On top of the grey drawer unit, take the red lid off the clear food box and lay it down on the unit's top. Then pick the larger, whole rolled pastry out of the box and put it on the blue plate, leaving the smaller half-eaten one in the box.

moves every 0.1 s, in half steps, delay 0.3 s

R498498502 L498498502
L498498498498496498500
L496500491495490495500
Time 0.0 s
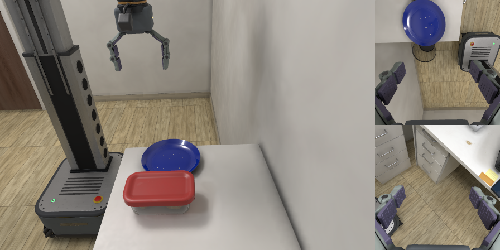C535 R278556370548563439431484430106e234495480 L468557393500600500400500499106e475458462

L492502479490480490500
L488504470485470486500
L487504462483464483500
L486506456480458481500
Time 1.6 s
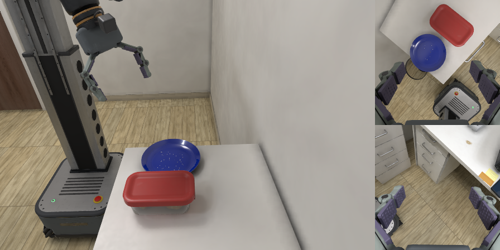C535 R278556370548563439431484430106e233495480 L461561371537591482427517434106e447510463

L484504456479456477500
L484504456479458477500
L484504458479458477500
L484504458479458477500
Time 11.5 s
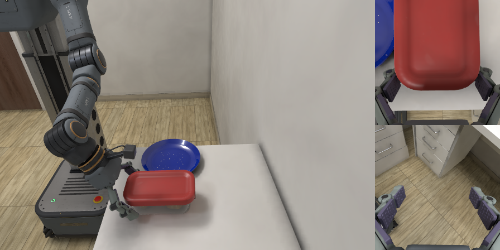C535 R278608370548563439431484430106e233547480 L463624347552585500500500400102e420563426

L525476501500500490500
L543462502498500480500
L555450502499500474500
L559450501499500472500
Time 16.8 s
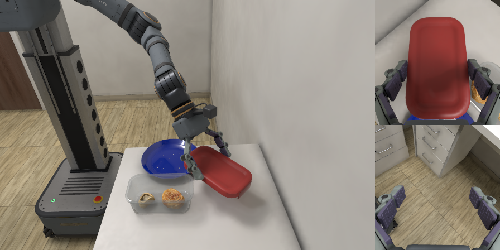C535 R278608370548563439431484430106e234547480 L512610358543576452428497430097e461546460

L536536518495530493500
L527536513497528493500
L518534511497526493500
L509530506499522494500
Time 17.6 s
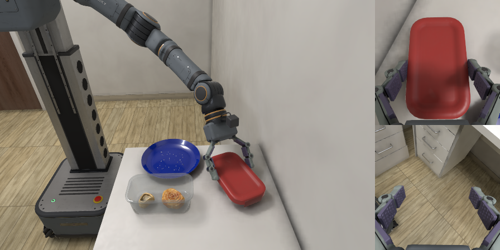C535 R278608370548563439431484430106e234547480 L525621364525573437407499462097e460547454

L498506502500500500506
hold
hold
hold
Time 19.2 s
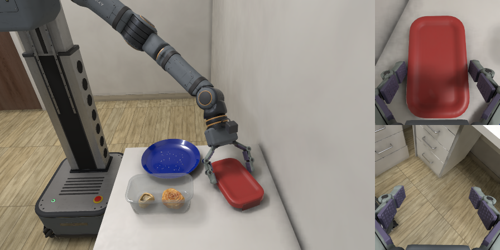C535 R278608370548563439431484430106e234547480 L525625364524573436406500465103e458548450

L449428479530496521460
L429430469537492522460
L409438462540488517460
L395450461541486513460
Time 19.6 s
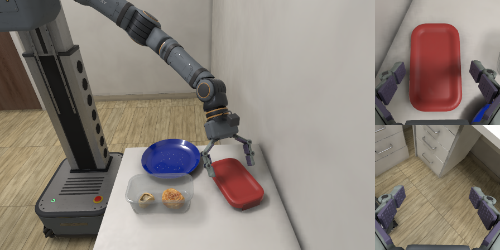C535 R278608370548563439431484430106e234547480 L524618363521577439406498465106e461545454

L384460459542486508500
L380468457542486504500
L380474457541486502500
L384478459539486501500
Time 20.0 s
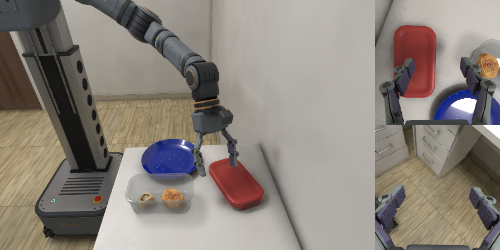C535 R278608370548563439431484430106e234547480 L511609357515589456408496460072e462543451

L400480464533488500500
L420482472527492501500
L448486483
L472492493508498500500
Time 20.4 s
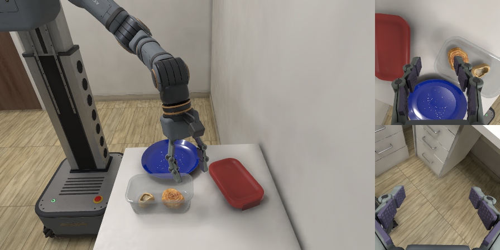C535 R278608370547563439431484430106e234547480 L494605351515596477412503453058e453548439

hold
hold
hold
hold
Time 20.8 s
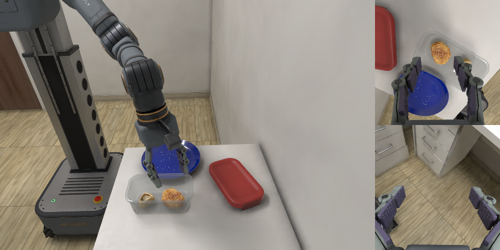C535 R278608370548563439431484430106e233547480 L484603347516598489414508450058e446550430

hold
hold
L500500502
hold
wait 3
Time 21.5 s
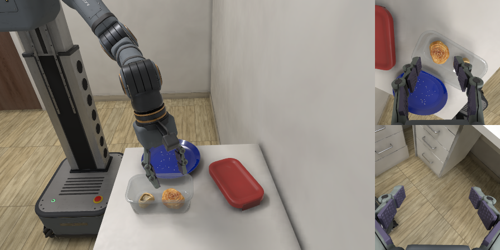C535 R278608370548563439431484430106e233547480 L483603347516598489414508450058e446550429

L498522502
L498544502
L498562502
L500564502
L500560502
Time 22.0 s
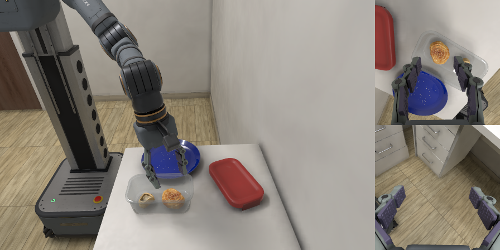C535 R278608370548563439431484430106e234547480 L484604347516598489414508450058e446550429

L500556502
L498554502
L498550502
L498534502
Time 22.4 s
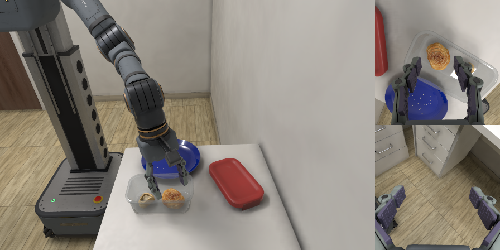C535 R278608370548563439431484430106e234547480 L484614347516598490414508450058e443551428

L498518502
hold
hold
hold
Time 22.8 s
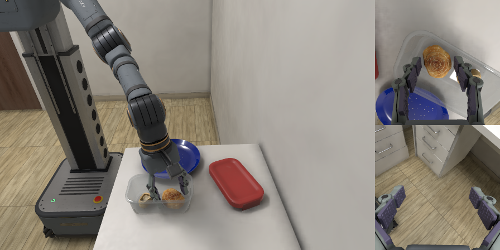C535 R278608370548563439431484430106e233547480 L484622347516598489414508450058e441551426

L500498502500500500481
hold
hold
hold
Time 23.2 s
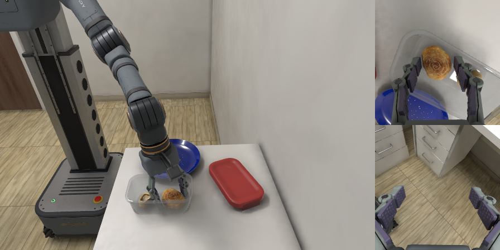C535 R278608370548563439431484430106e233547480 L483623347516598489414509450058e441551426

hold
hold
hold
hold
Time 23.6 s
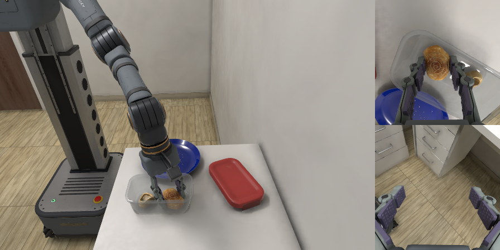C535 R278608370548563439431484430106e233547480 L484623347516598489414509450040e441551425

L498482502
L498468502
L500452502
L500442502
L500430502
L500422502
L498424502
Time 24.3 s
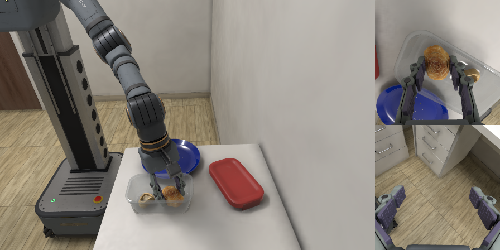C535 R278608370548563439431484430106e234547480 L483620347516598489414509450040e442551427

L499434504
L498456502
L498476502
hold
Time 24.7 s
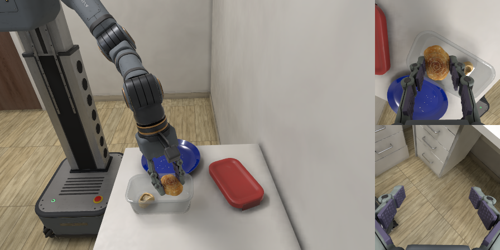C535 R278608370548563439431484430106e234547480 L484609347516598489414509450039e444551429

L500494502
hold
hold
hold
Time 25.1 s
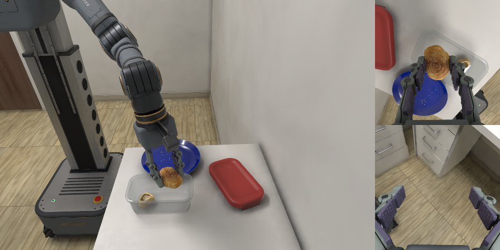C535 R278608370548563439431484430106e234547480 L483604347516598489414509450039e446550429

hold
L499496529500492500500
L497496558500482500500
L496496596500470500500
L493502623500462500500
L489516638500458502500
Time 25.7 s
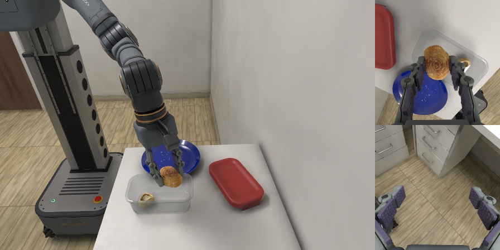C535 R278608370548563439431484430106e234547480 L484603348516598490414509449039e446550430

L486532643500456502500
L485550635500456502500
L486564621503458504500
L490574587503470504500
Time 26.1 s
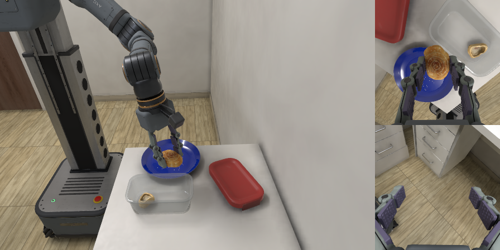C535 R278608370548563439431484430106e233547480 L483604366519598492426509433039e455551448

L494574554
L497566525500492502500
L498550511
L497532505
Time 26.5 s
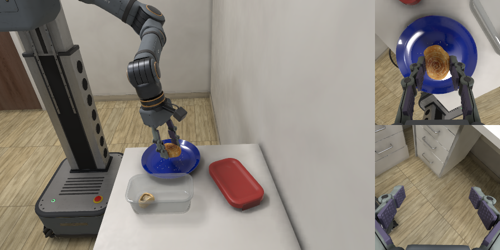C535 R278608370548563439431484430106e234547480 L481614383519598496441509420039e464543464

L499514504
hold
hold
hold
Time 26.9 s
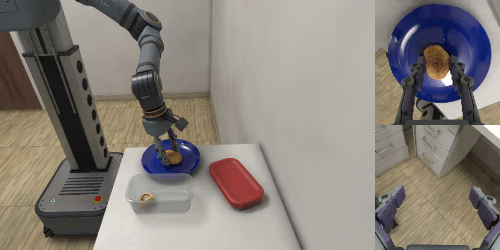C535 R278608370548563439431484430106e234547480 L481622385519598497443508418039e461548465

hold
L500498500500500500526
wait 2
L498498502
hold
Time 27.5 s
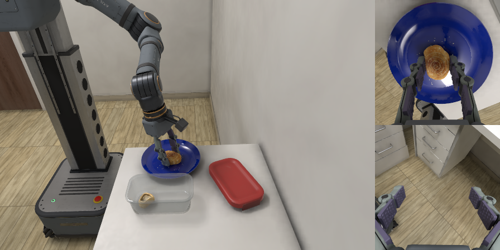C535 R278608370548563439431484430106e234547480 L481623385519598497443508418039e460548466

hold
L500484502
L500462502
L500434502500500500540
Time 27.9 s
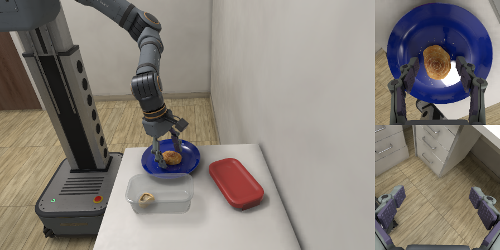C535 R278608370548563439431484430106e234547480 L481623385519598497443509418065e460548465

L500414502
L498410502
L498418502
L498438502
